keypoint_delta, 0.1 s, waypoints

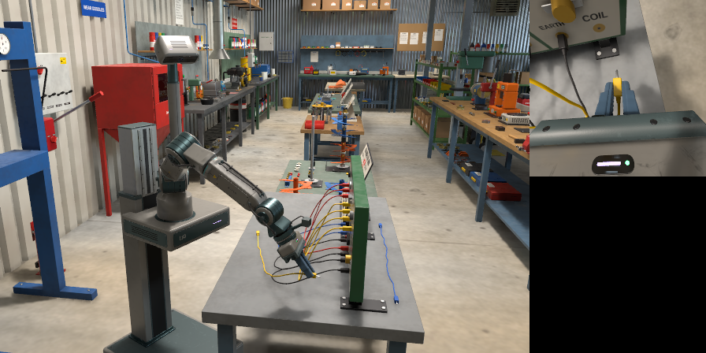R 138 666 1260, 55 82 -15, -27 0 -96, 12. Base. Camera 773, 0 28 96, 100 0 0

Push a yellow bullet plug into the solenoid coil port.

R556520501496500492504500514 B500500500
